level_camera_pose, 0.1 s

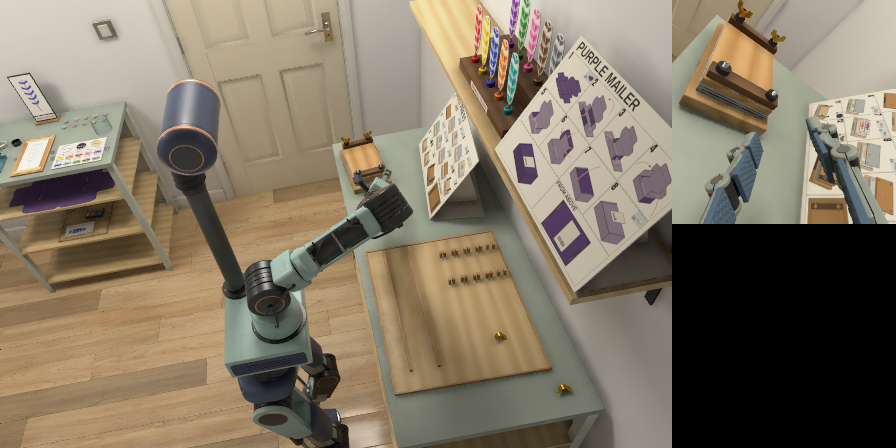R 12 1255 1341, 18 41 90, 56 -79 25, 52. Base. Camera 1399, -9 73 67, 99 12 0
R503814585518541590556421525052 B500500500

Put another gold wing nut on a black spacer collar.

R510814571513549586539418541052
